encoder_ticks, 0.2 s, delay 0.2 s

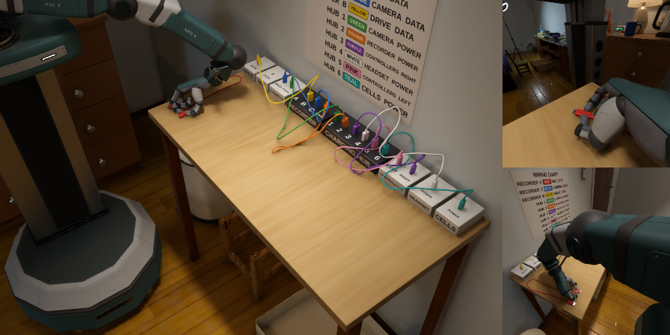R joints -71 93 41 99 -125, 234 402 -3, 33 -56 -76, -86 -51 0, 2, tips 18 34 106, 19 58 107, 7 43 64. Torso joints 699. Base. Camera 1371 -62 897, -62 38 -68, 56 83 -5
1237,3110,2510,3171,627,2,18,34,106,19,58,107,7,43,64,699,0,0,2048

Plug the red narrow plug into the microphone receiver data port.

1274,3130,2509,3201,690,0,18,39,104,19,53,106,7,44,64,698,0,0,2048
